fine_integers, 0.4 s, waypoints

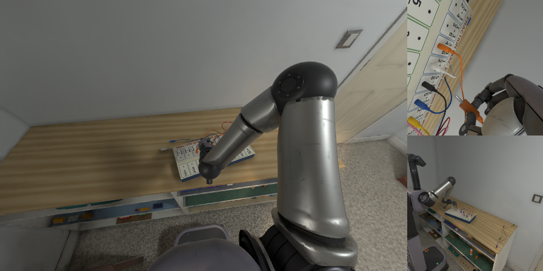R 456 -99 167, 52 -65 -56, 75 66 -7, 1, tips 14 29 90, 16 47 92, 5 38 53, -8 35 48. Base. Head -8 52. Camera 123 -11 673, 61 -9 -79, -14 -99 0
45634,-9917,16748,8693,20386,-5544,58,1447,2913,8952,1578,4683,9159,504,3780,5309,-817,3542,4761,0,0,0,-1400,9091

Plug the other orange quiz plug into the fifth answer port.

47807,-13516,9904,7082,18661,-4823,42,1672,4396,8116,1869,3165,8147,503,3731,5377,-814,3421,4877,-18,-18,-2,-1466,9092
